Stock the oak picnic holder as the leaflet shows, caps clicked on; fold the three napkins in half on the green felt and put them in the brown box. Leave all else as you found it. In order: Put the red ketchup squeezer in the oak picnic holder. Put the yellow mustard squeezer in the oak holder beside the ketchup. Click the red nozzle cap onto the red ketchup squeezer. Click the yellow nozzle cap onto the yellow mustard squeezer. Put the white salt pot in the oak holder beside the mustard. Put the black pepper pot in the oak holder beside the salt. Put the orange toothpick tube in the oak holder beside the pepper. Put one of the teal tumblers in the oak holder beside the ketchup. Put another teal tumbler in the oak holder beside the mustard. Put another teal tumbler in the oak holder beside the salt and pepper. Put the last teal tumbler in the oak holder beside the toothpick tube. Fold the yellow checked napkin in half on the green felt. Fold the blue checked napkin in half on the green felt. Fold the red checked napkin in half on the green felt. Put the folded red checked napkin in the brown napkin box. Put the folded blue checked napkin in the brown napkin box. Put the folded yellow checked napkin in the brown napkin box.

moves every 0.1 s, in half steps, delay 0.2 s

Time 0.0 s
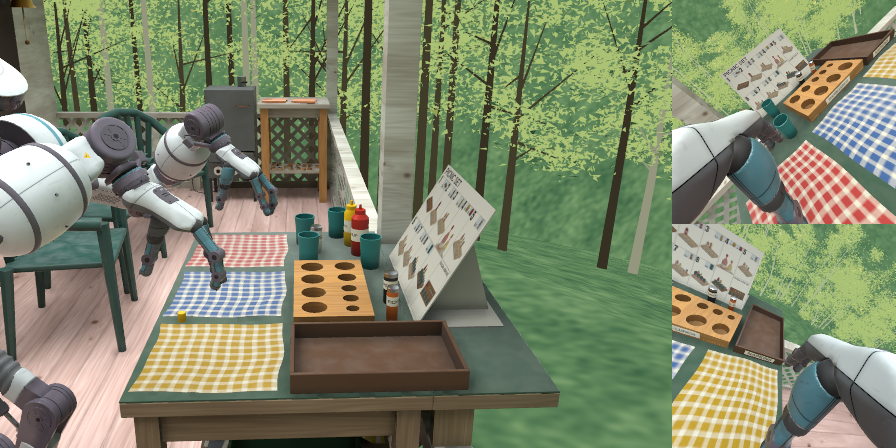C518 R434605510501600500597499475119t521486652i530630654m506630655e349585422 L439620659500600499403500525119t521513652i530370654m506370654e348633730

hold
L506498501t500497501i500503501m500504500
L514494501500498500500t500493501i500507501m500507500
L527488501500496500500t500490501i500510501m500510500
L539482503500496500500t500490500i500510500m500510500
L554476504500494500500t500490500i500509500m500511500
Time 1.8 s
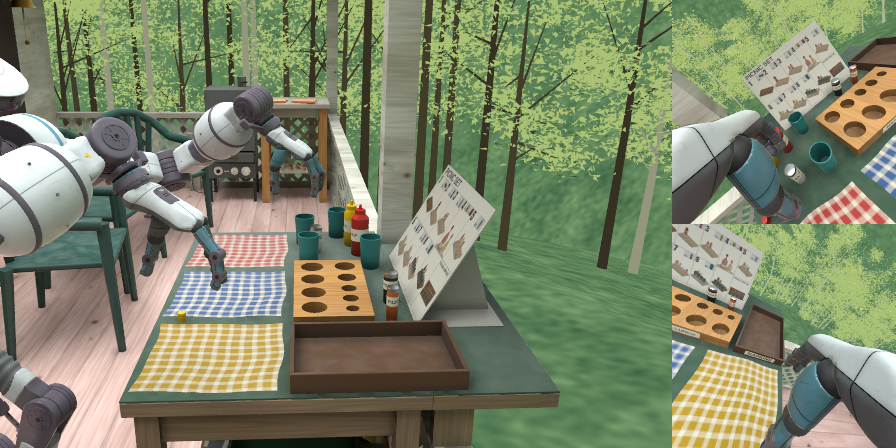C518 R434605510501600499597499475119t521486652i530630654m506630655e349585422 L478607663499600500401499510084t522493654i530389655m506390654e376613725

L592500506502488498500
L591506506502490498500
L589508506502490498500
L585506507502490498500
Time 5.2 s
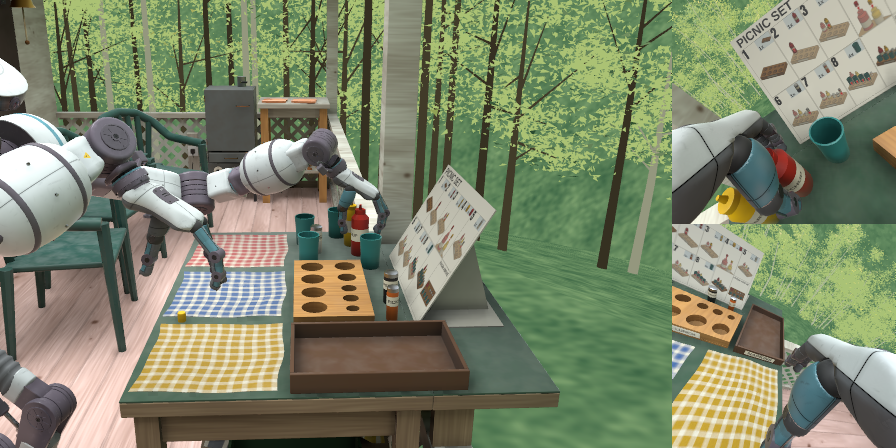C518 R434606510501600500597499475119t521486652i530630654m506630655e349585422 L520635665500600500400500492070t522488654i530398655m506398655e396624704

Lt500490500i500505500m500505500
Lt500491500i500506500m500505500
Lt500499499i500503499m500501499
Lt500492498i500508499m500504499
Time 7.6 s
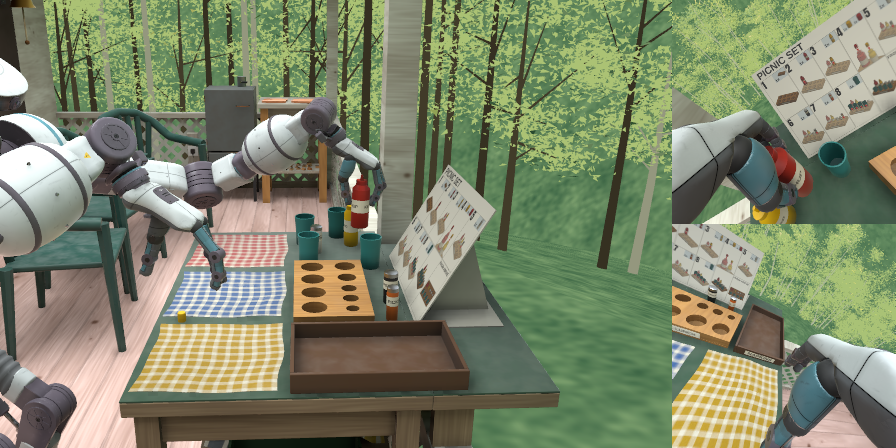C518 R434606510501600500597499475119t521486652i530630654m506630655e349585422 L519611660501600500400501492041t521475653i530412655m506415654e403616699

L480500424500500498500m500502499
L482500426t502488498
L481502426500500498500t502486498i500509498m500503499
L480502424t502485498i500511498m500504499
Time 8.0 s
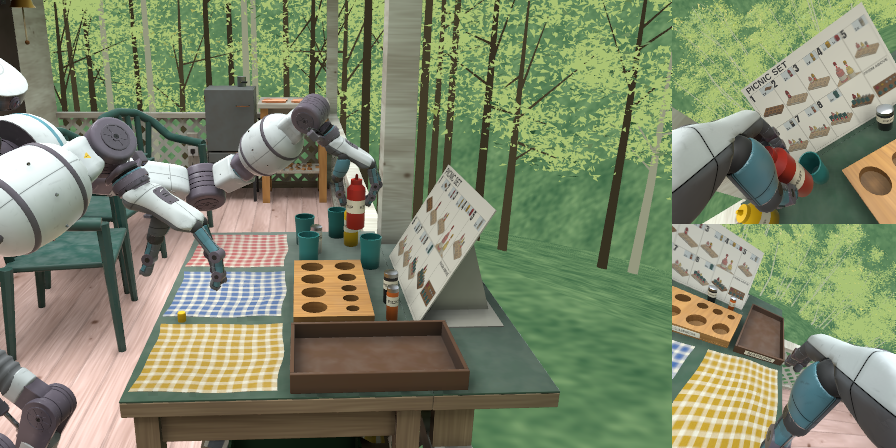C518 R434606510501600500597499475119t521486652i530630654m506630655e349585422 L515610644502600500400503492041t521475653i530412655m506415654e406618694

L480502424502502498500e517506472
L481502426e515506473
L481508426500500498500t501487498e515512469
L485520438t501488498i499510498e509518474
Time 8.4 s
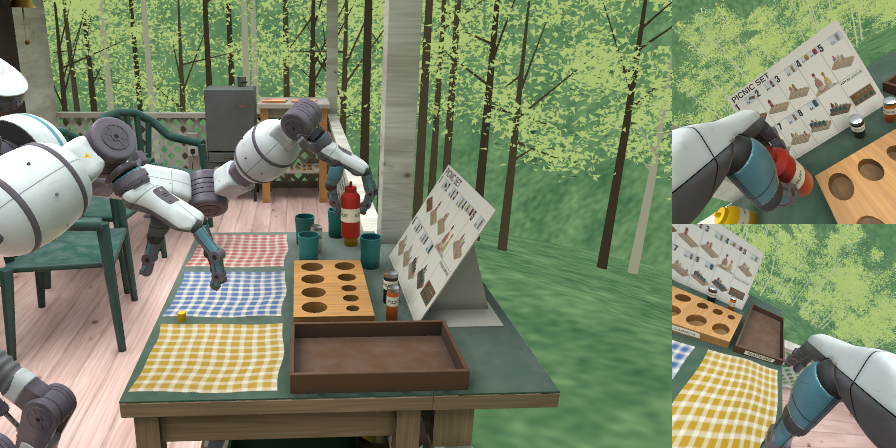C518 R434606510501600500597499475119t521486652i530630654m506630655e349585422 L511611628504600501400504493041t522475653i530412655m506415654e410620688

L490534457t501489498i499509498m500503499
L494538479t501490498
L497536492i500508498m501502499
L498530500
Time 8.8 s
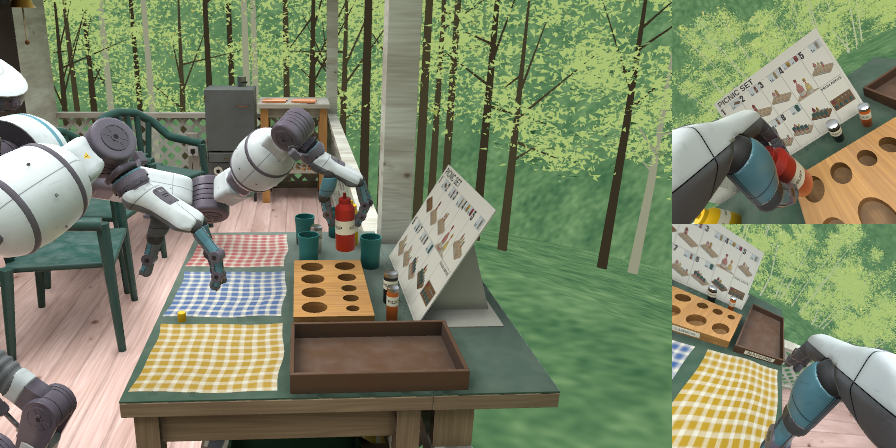C518 R434606510501600500597499475119t521486652i530630654m506630655e349585422 L508616616505600501400505493041t522475653i529412655m505415654e410625684

L500520500t501487498i500509498m501503499
L500510500t501484497i500510498m500504499
Lt501483497i500511498
hold
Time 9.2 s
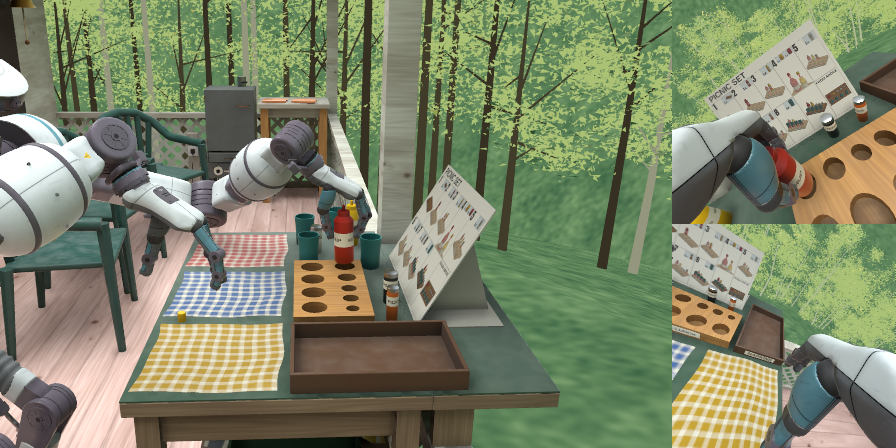C518 R434606510501600500597499475119t521486652i530630654m506630655e349585422 L508622616505600501400505493041t522476653i530412655m506415654e409627684

hold
Lt501485498
Lt501486498
L500502502t501487498i499510498
L500504502t501488498
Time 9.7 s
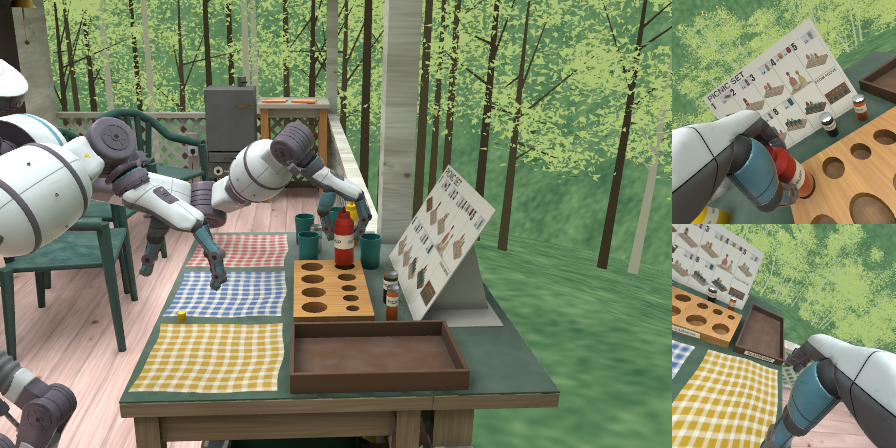C518 R434606510501600500597499475119t521486652i530630654m506630655e349585422 L508623616505600501400505493041t522475653i530412655m506415654e409627684

L500508502t501489498i499509498m500503499
L500508502
L500508500i500508499
L500508500
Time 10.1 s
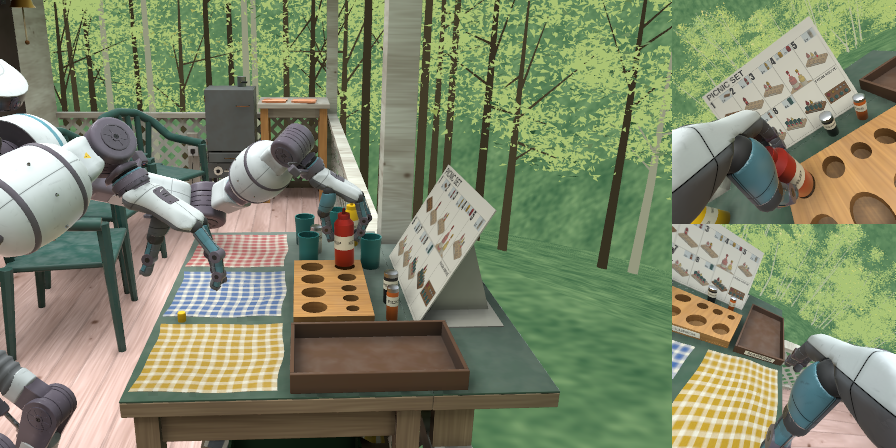C518 R434606510501600500597499475119t521486652i530630654m506630655e349585422 L508624616505600501400505493041t522476653i530412655m506416654e408628685

L500510500t501488498i500509498
L500510500
L500510500t500490499i499508498
L500510500
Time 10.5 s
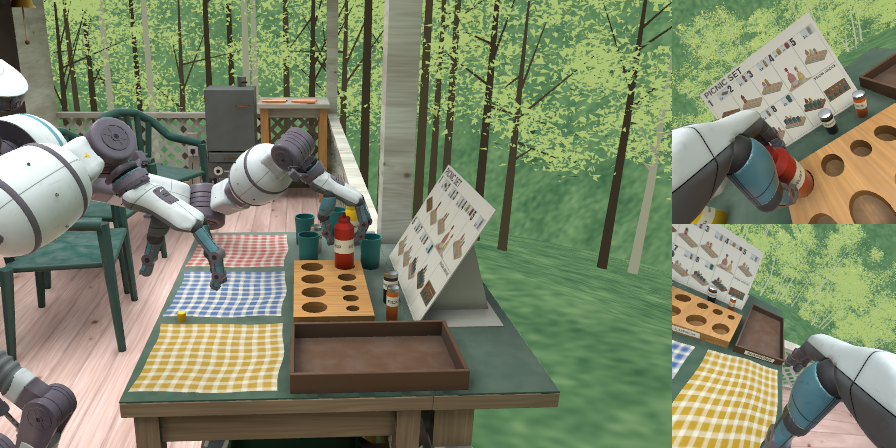C518 R434606510501600500597499475119t521486652i530630654m506630655e349585422 L508626616505600501400505493041t522476653i530412655m506416654e407629685

L500510500t501488498
L498508500
L498508500
L500510500t501490499
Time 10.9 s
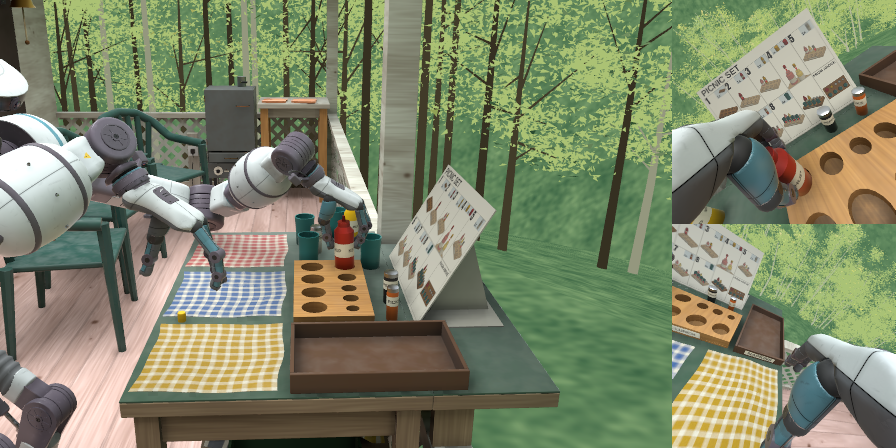C518 R434606510501600500597499475119t521486652i530630654m506630655e349585422 L508629616505600501400505493041t522476653i529412655m506416654e407630686

L500510498
L500510498
L500510500
L500510500t500490498
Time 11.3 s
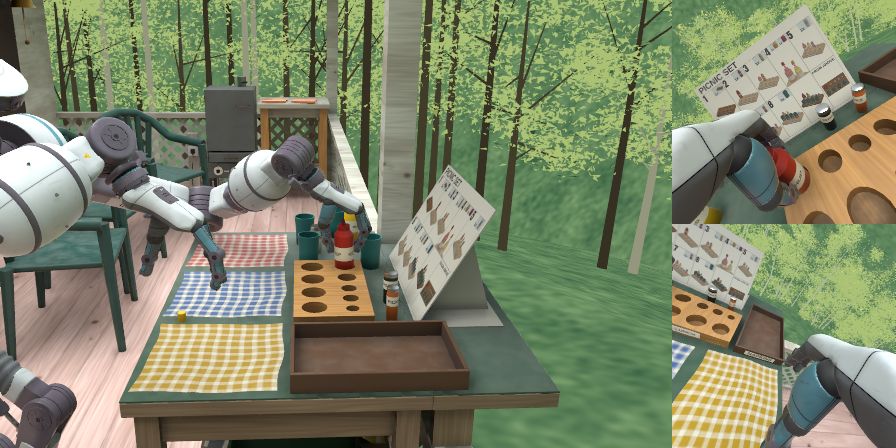C518 R434606510501600500597499475119t521486652i530630654m506630655e349585422 L508631616505600501400505492042t522476654i529412655m506416654e406631686

L498510500i500507499
L498512500
L500498500t501488498i500509498
Li500510498
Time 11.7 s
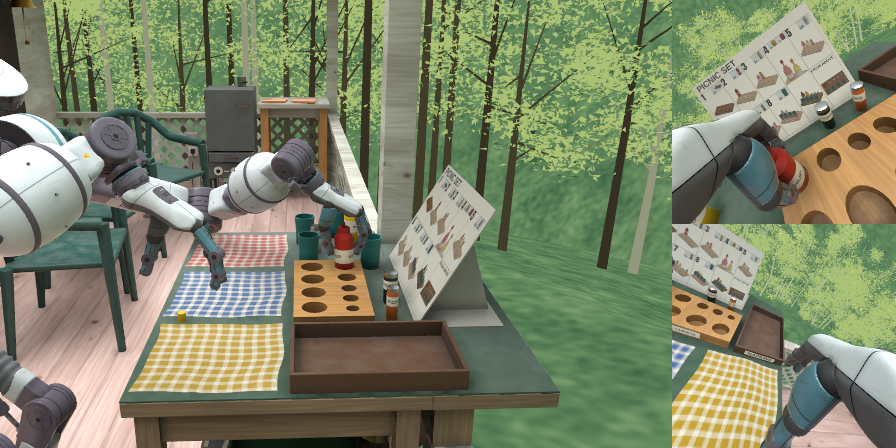C518 R434605510501600500597499475119t521486652i530630654m506630655e349585422 L508633616505600501400505492041t521475653i529412655m506415654e405632686

hold
hold
Lm501504498
hold
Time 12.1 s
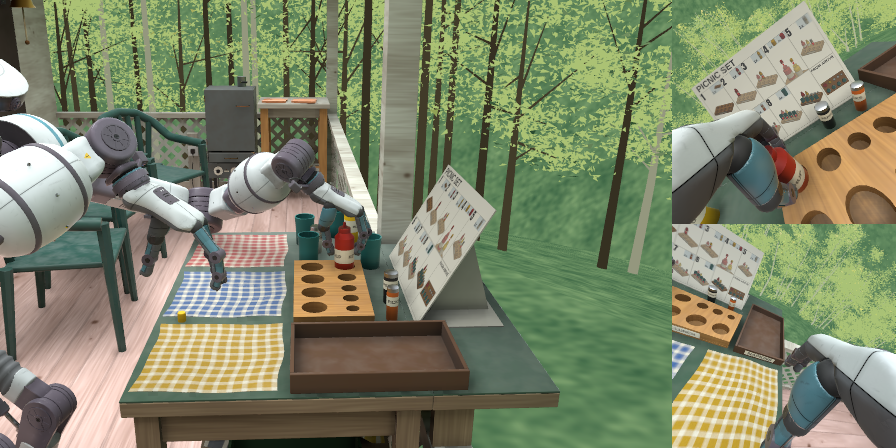C518 R434606510501600500597499475119t521486652i530630654m506630655e349585422 L508633616505600501400505492041t522475653i530412655m506415654e406632686

L500500500t500493499i500506499m500502499
Lt500499500i500501500m499500500
Lt500501500i500499500m499499500
Lm500499500
Lt500501500i500499500m500499500
Li500499500m500499500
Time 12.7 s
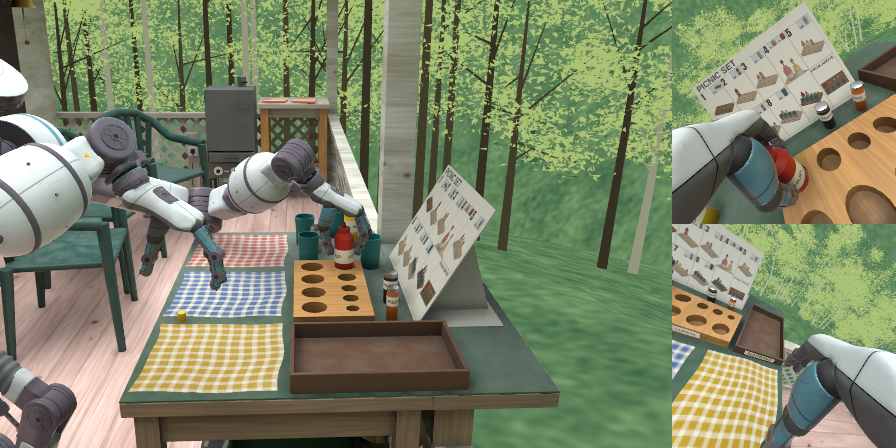C518 R434606510501600500597499475119t521486652i530630654m506630655e349585422 L508633616505600501400505492044t521477653i530410655m505414654e406632686

Lt500504500i500496500m500496500
Lt500507500i500491499m500490500
Lt500509500i500490500m500487501
Lt500506500i500493500
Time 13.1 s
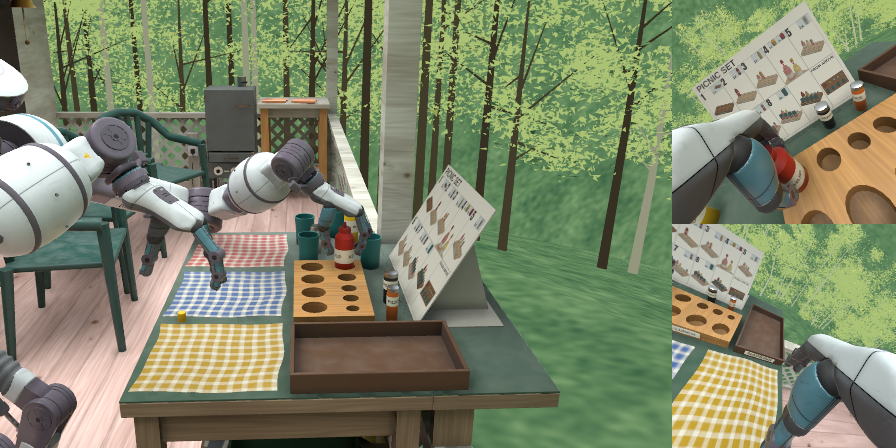C518 R434606510501600500597499475119t521486652i530630654m506630655e349585422 L508633616505600501400505492053t521480653i530406655m505409654e406632686

Lt500502500
hold
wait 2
L500492500
L500482500
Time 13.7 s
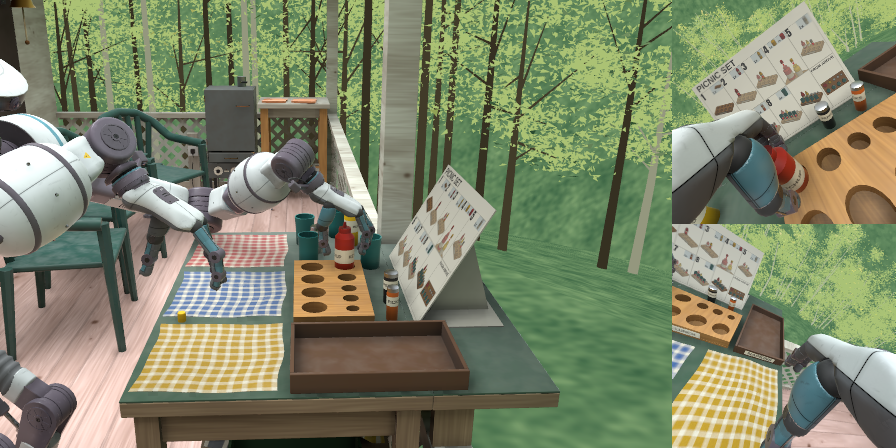C518 R434606510501600500597499475119t521486652i530630654m506630655e349585422 L508633616505600501400505492066t521485653i530399655m505399655e406632686

L500468500
L500458500
L500442500
L500428500
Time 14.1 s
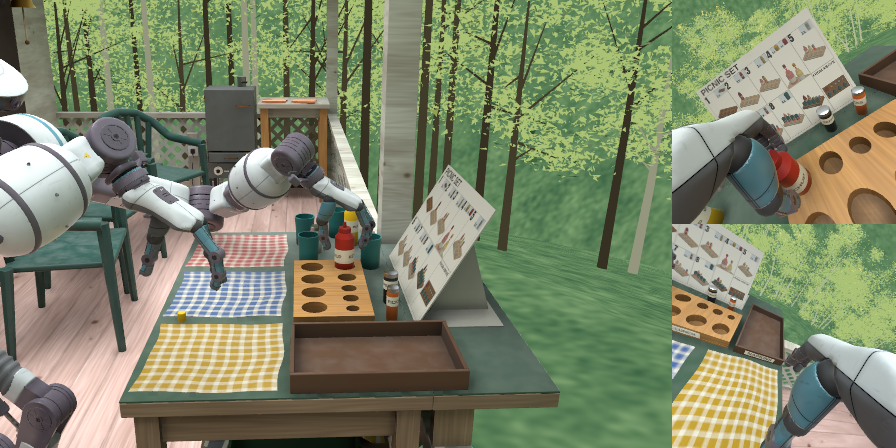C518 R434606510501600500597499475119t521486652i530630654m506630655e349585422 L508626616505600501400505492066t521485653i530399655m505399655e408629685

L500416502
L501412508
L504424532e512456508
L505444560
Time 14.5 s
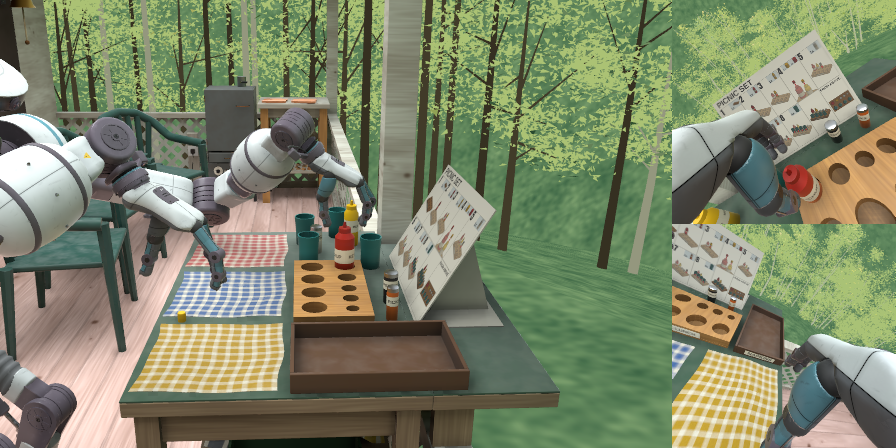C518 R434606510501600500597499475119t521486652i530630654m506630655e349585422 L508609617505600501400505493066t521485653i530399655m505399655e413622682

L507472584500500502500
L509494594
L509504596
L509504596498500502500
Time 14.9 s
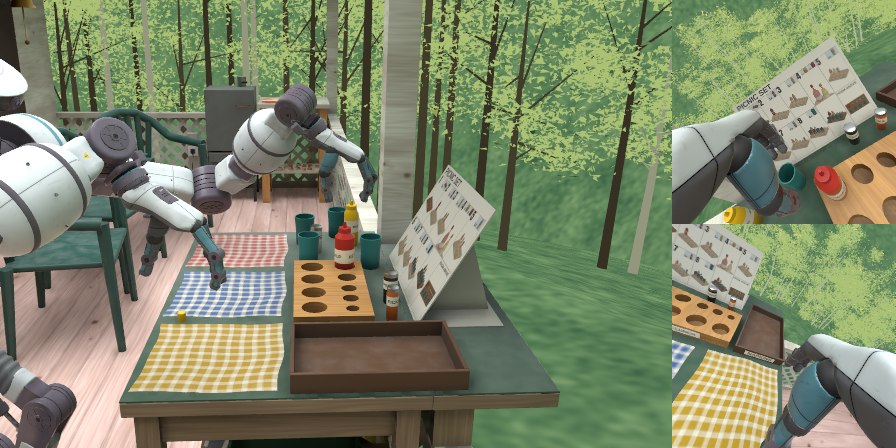C518 R434605510501600500597499475119t521486652i530630654m506630655e349585422 L509602633504600501400504493066t521485653i530399655m505399655e410616690

L507502596
L507502596500498502500e470486546
L507504594e469484544
L509502596500500502500
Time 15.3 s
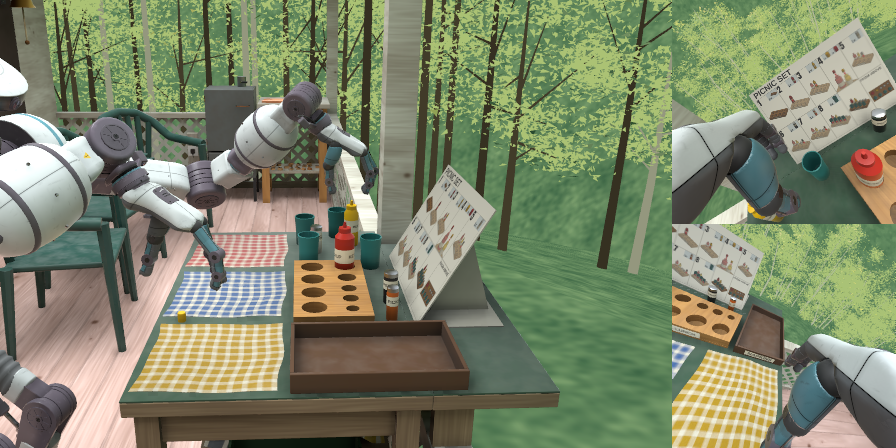C518 R434606510501600500597499475119t521486652i530630654m506630655e349585422 L511603654502600500400502493066t521485653i530399655m505399655e403615699

L509506596
L507514592500500502500
L506536578
L505558562
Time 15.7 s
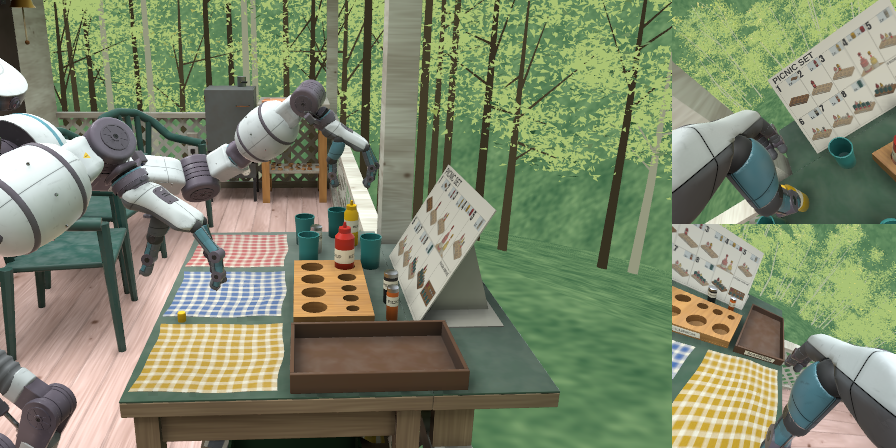C518 R434606510501600500597499475119t521486652i530630654m506630655e349585422 L512604674501600500400501493066t521485653i530399655m505399655e397612707

L503580536500500500500
L501590514
L500586500
L500574498
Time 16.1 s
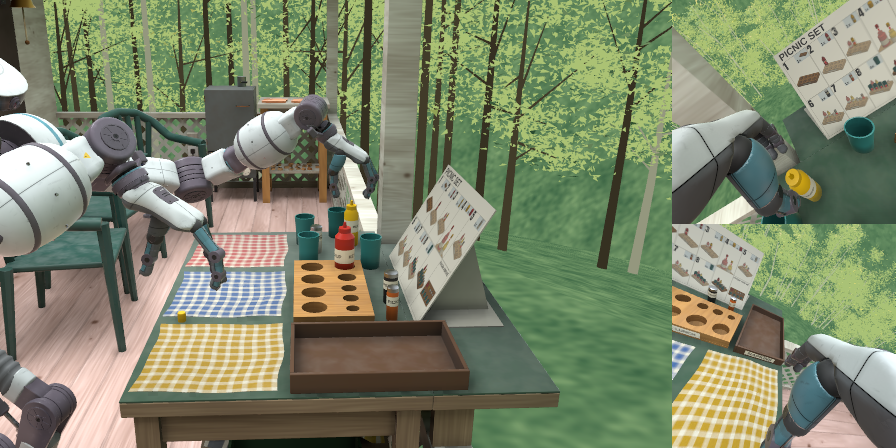C518 R434605510501600500597499475119t521486652i530630654m506630655e349585422 L513620683500600500400500493066t521485653i530399655m505399655e390618712

L500560500
L500548500e485510509
L500532500
L498520500
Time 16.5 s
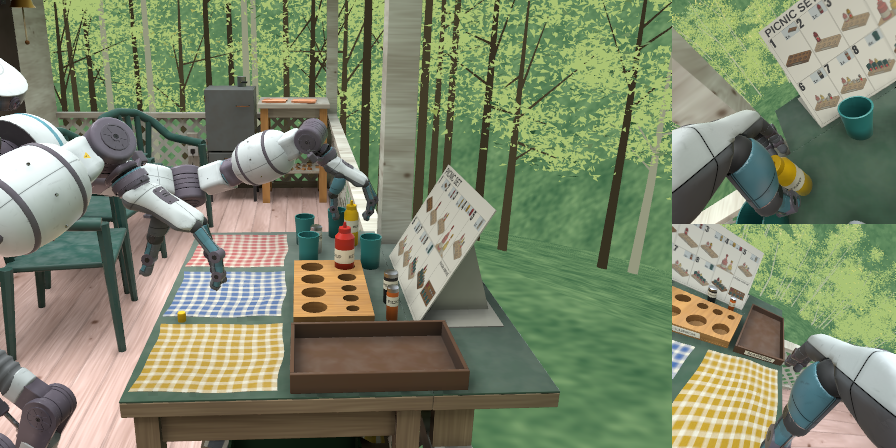C518 R434606510501600500597499475119t521486652i530630654m506630655e349585422 L513633683500600500400500493066t521485653i530399655m505399655e386622714

L500508500
L500502500
hold
hold
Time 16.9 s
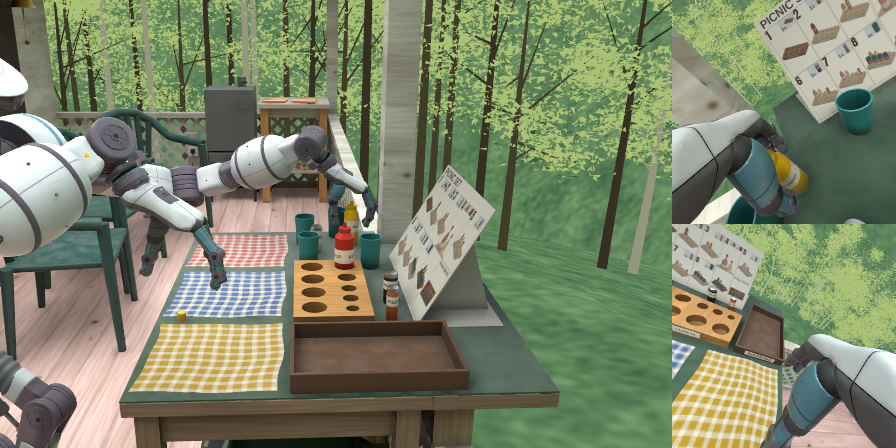C518 R434606510501600500597499475119t521486652i530630654m506630655e349585422 L513636683501600500400501493066t521485653i530399655m505399655e385623714

Lt500497500i500502500m500502500
Lt500493500i500505500m500506500
Lt500491500i500508500m500509500
Lt500489500i500510500m500510500
Lt500490500i500511500m500511500
Lt500491500i500506500m500506500
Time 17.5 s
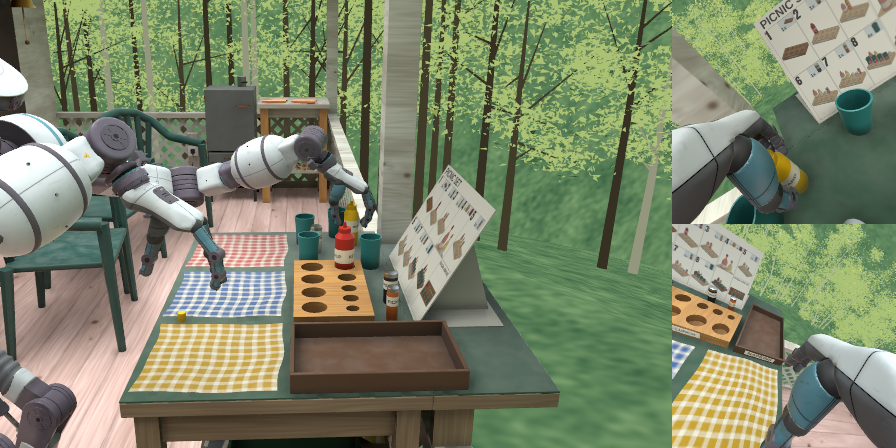C518 R434606510501600500597499475119t521486652i530630654m506630655e349585422 L513636683501600500400501493048t521476653i530407655m505408655e385623714

Lt500497500i500506500m500505500
Lt500498499i500504499m500502499
Lt501487497i500510498m501506498
Lt502476494i499515496m501508497
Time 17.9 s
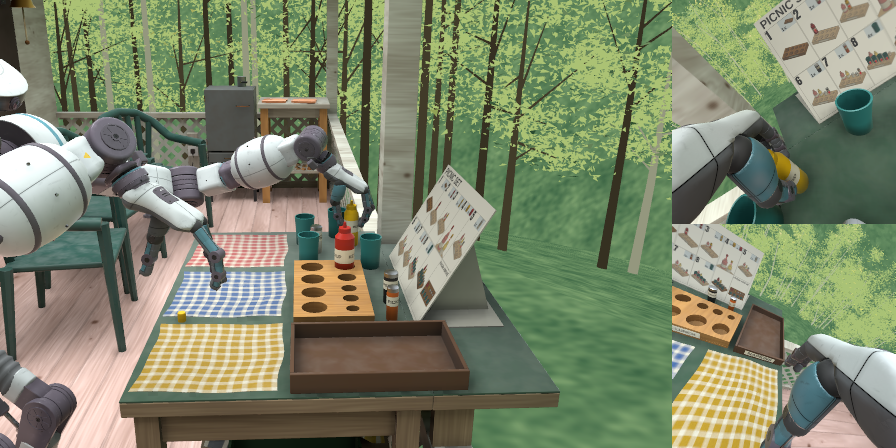C518 R434606510501600500597499475119t521486652i530630654m506630655e349585422 L513636683501600500400501493036t521471653i530414655m505415655e385623714

Lt502476493i499515496m501508497
Lt502481496i499512497m500508498
Lt501485497i500510498m500507498
Lt501486497
Lt501487497i500509498m500506498
L500498500t501489498i500507498m500505499
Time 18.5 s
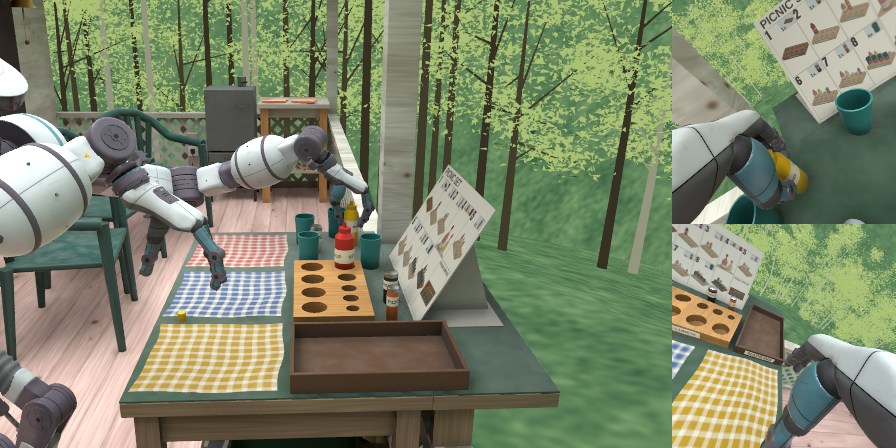C518 R434606510501600500597499475119t521486652i530630654m506630655e349585422 L513636683501600500400501493034t521470653i530416655m505416655e385623714

L500492500t501490498
L500484500i499506499
L500472500t501490498
L500462500t501491498m501504499
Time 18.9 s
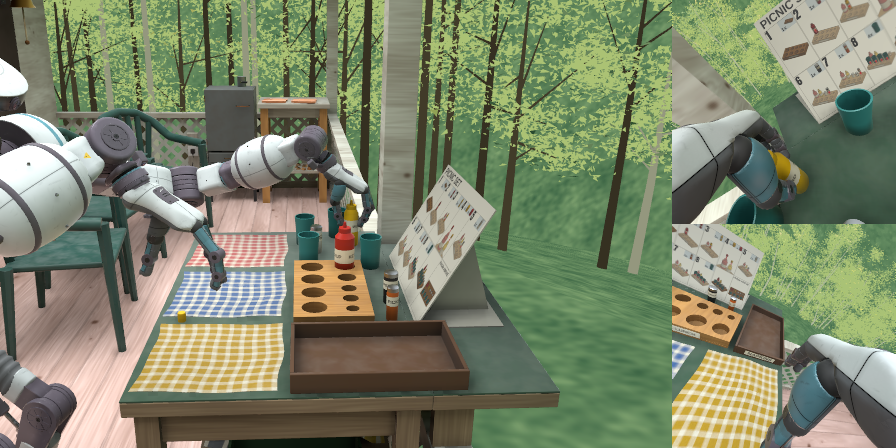C518 R434606510501600500597499475119t521486652i530630654m506630655e349585422 L513635683500600500400501493034t521470653i530416654m505416655e386622714

L500450500
L500440500t501490498
L499428496t501489498i500507498m500505498
L496422491t501488498
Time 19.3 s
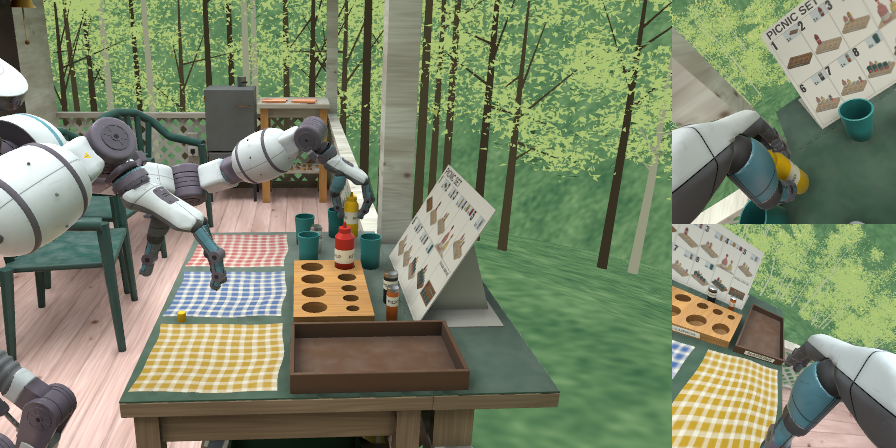C518 R434606510501600500597499475119t521486652i530630654m506630655e349585422 L513626683501600500400501493034t522471653i530416655m506416655e388619713

L489428472
L481442451t501486497i500508498
L475466431
L472486422
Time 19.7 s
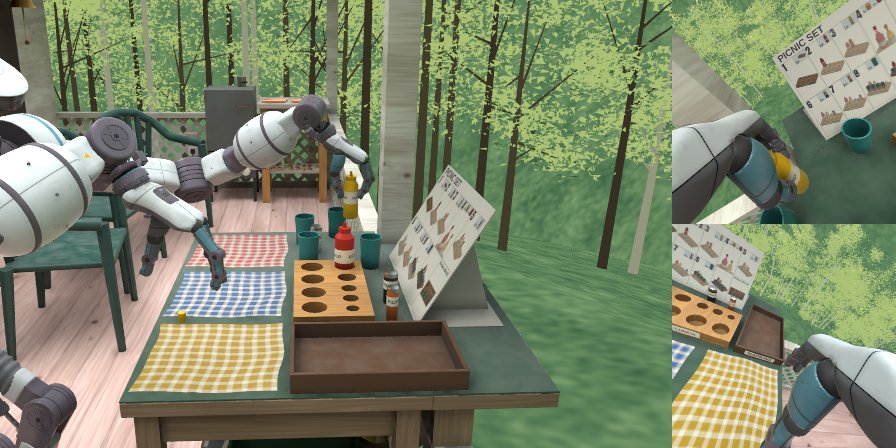C518 R434606510501600500597499475119t521486652i530630654m506630655e349585422 L511611679501600500400501493034t521470653i530416655m505416655e393615710

L471496420m501505498e510508488
L469498420e512506486
L469496420
L469498418
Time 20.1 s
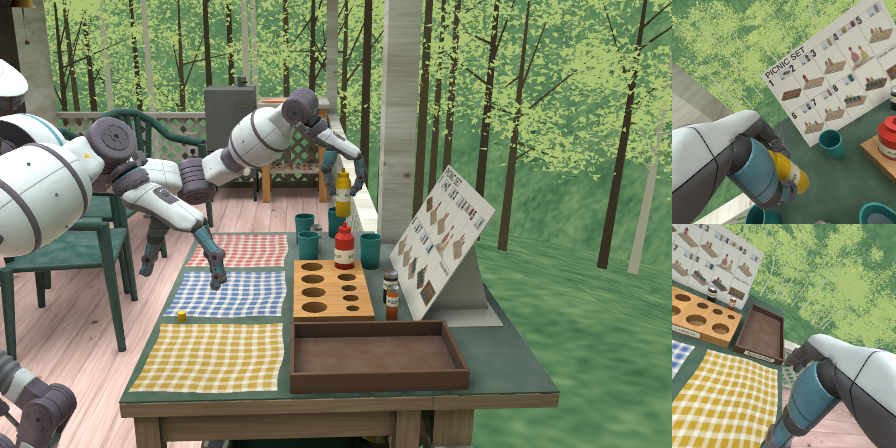C518 R434606510501600500597499475119t521486652i530630654m506630655e349585422 L506608663501600501400501493034t522470653i530416655m506416655e396617707

L469498420t501486497
L471498418i499509498m500506498
L471498420
L469498418
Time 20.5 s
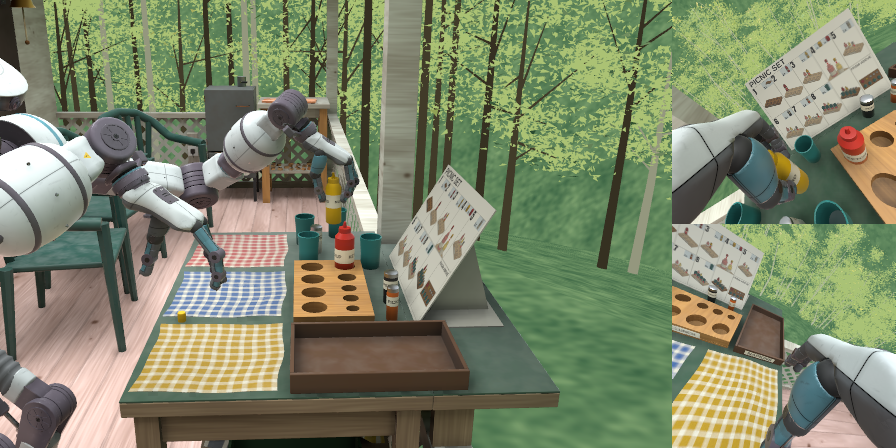C518 R434606510501600500597499475119t521486652i530630654m506630655e349585422 L499608645501600500400501493034t522470653i530416655m506416654e400619701

L473496420
L477498417e529504460
L483500416
L489500417500500500500e531490460
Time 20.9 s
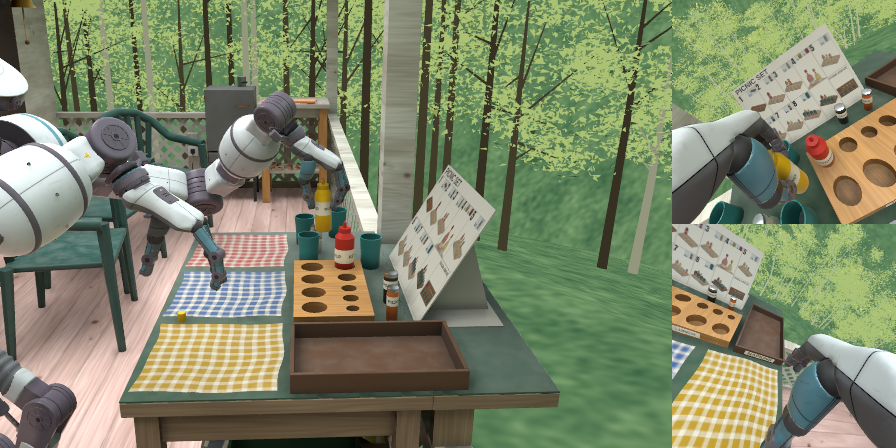C518 R434606510501600500597499475119t521486652i530630654m506630655e349585422 L493608627501600500400501493034t521470653i530416655m506416654e406621693

L496500413e530478464
L503502416e533484455
L520508421502500498500
L536516430
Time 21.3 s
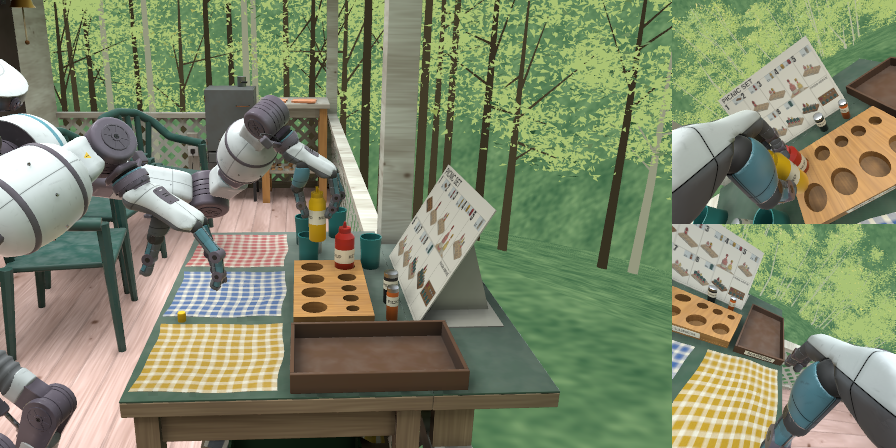C518 R434605510501600500597499475119t521486652i530630654m506630655e349585422 L491608609501600501400501493034t522470653i530416655m506416654e413619684

L555522457
L566528484
L561532499
L545536504
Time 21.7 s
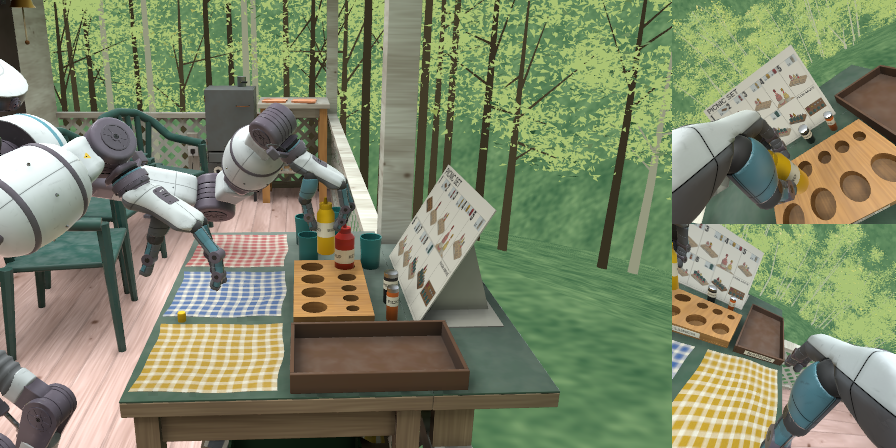C518 R434606510501600500597499475119t521486652i530630654m506630655e349585422 L500612597501600502400501492034t522470653i530416655m506416654e418619673

L525536506
L509534503
L502526502
L500516502e494504511
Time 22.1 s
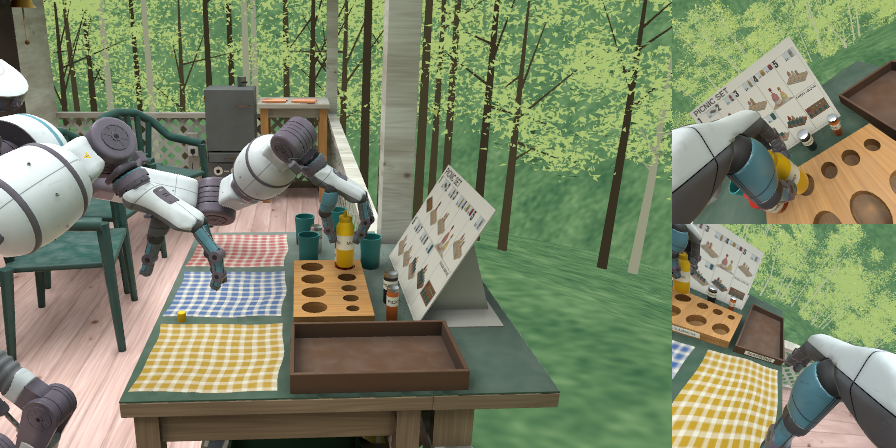C518 R434606510501600500597499475119t521486652i530630654m506630655e349585422 L509620597501600501400501492034t521470653i530416655m506416654e417622672

L500506502
hold
hold
L500502500
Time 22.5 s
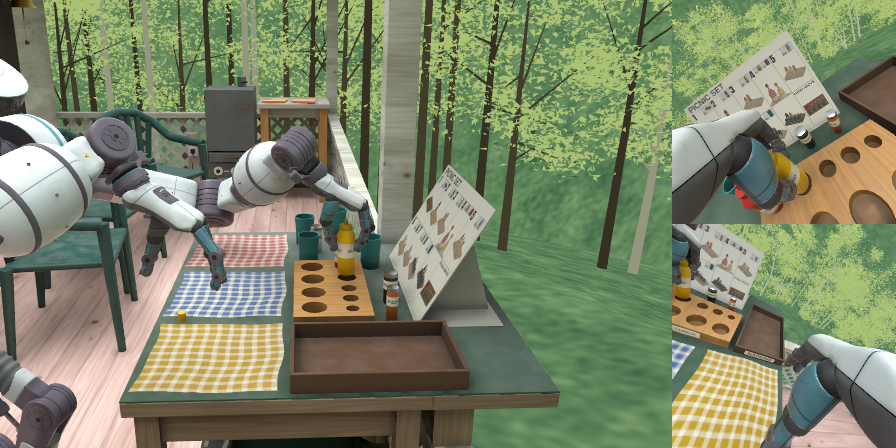C518 R434606510501600500597499475119t521486652i530630654m506630655e349585422 L509623597502600501400502492034t522470653i530416655m506416654e417623673

L500504500
L500506502
L502508502
L502510500
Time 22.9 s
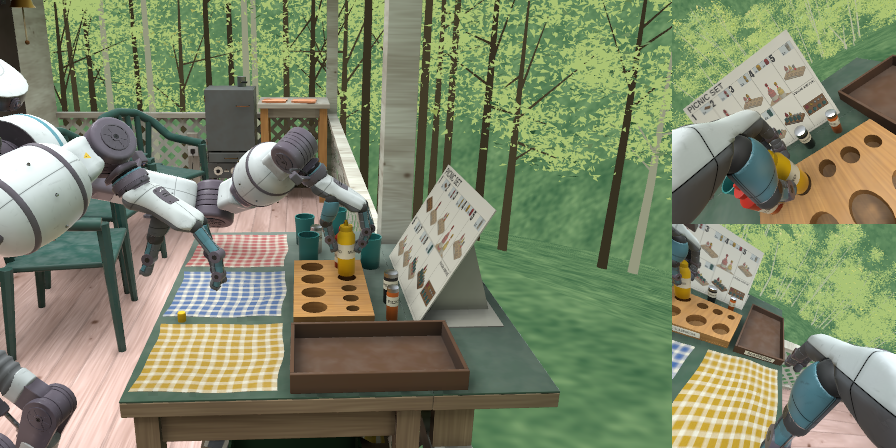C518 R434606510501600500597499475119t521486652i530630654m506630655e349585422 L509624597502600501400502492034t522470653i530416655m506416654e416623673

L500512500
L500512500
L500510500
L500510500
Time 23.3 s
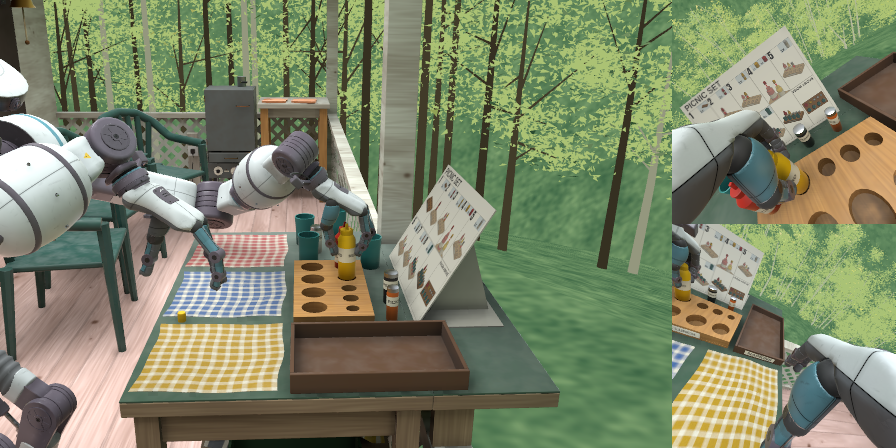C518 R434606510501600500597499475119t521486652i530630654m506630655e349585422 L509626597502600501400502492034t522470653i530416655m506416654e416624674

L500510500
L500510500
L500510500
L498510500
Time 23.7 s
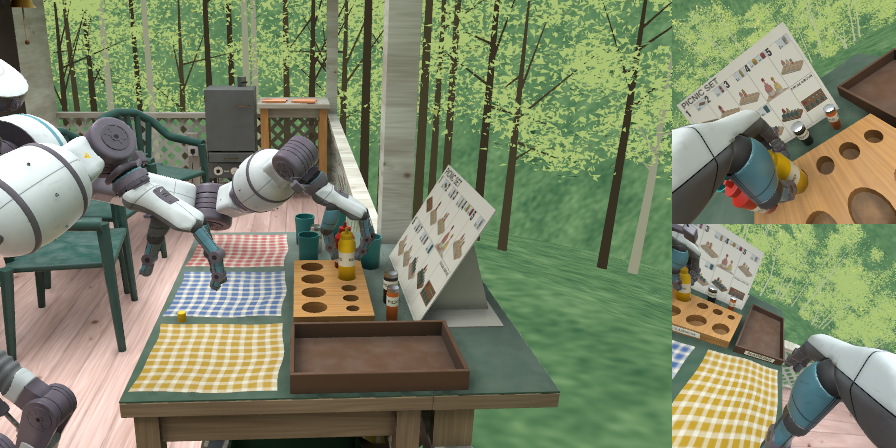C518 R434606510501600500597499475119t521486652i530630654m506630655e349585422 L509629597502600501400502492034t522470653i530416655m506416654e415626674

L498510500
L500510500
L500510500
L500510498
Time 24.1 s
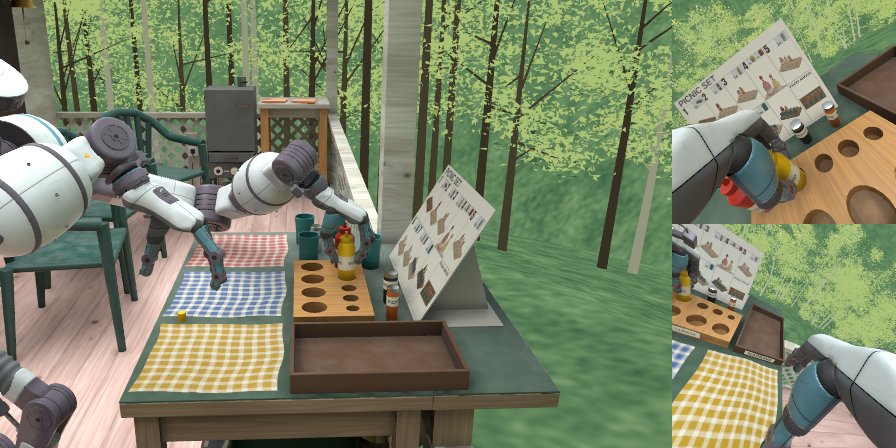C518 R434606510501600500597499475119t521486652i530630654m506630655e349585422 L509631597502600501400502492034t522470653i530416655m506416654e414627674

L500510500
L500510500
L500510500
L500500500
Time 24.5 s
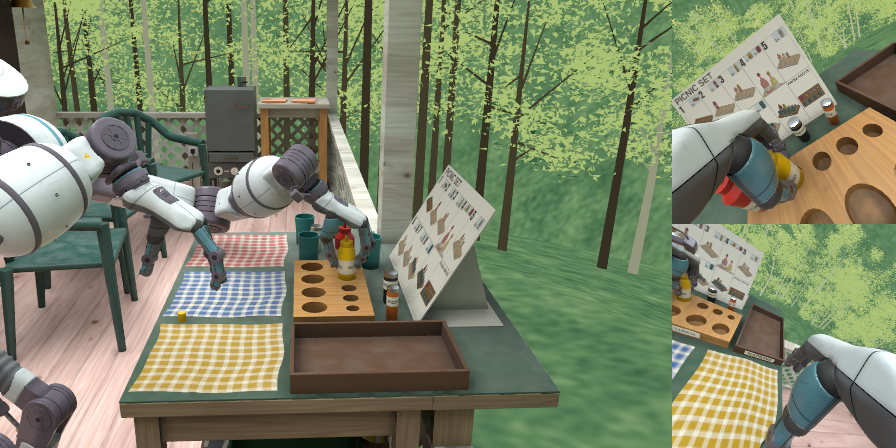C518 R434605510501600500597499475119t521486652i530630654m506630655e349585422 L509633597502600501400502492034t521470653i530416655m506416654e414628674

L500498500
hold
hold
hold
